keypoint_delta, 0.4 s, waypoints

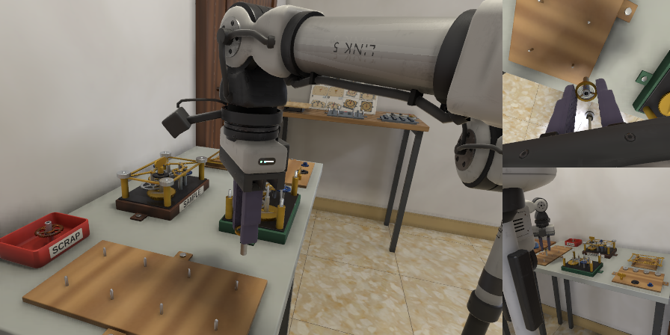R 3 205 358, -1 100 0, -32 0 95, 25. Base. Camera 294, 2 33 94, 100 -6 0

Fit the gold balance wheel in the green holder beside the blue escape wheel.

R527469581516500514488500487 B500500500
